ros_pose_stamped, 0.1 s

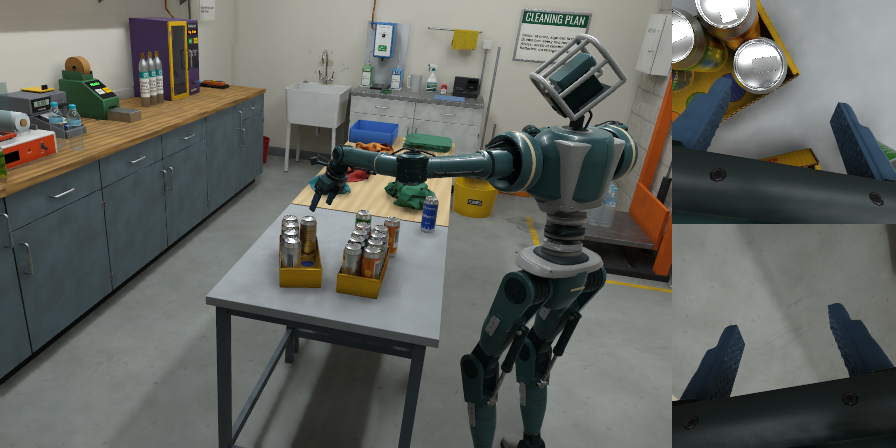R 417 -243 1033, 0 0 -100, 78 62 0, 68. L 455 631 1022, 34 17 -92, 45 -89 0, 80. Base. Camera -1067 1372 1659, 82 -43 -39, -44 -90 7
right_pose: {position: {x: 0.4168, y: -0.2432, z: 1.0334}, orientation: {x: -0.433, y: -0.901, z: 0.002, w: 0.000}}
right_gripper: {position: 0.0683}
left_pose: {position: {x: 0.4551, y: 0.6308, z: 1.0222}, orientation: {x: -0.954, y: -0.229, z: -0.190, w: 0.044}}
left_gripper: {position: 0.0802}
base: {forward: 0.0000, left: 0.0000, turn_left: 0.000}

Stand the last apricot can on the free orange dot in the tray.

right_pose: {position: {x: 0.4169, y: -0.2432, z: 1.0334}, orientation: {x: -0.433, y: -0.901, z: 0.002, w: 0.000}}
left_pose: {position: {x: 0.4392, y: 0.5778, z: 1.0216}, orientation: {x: -0.949, y: -0.277, z: -0.148, w: 0.039}}
base: {forward: -0.0001, left: 0.0001, turn_left: 0.000}
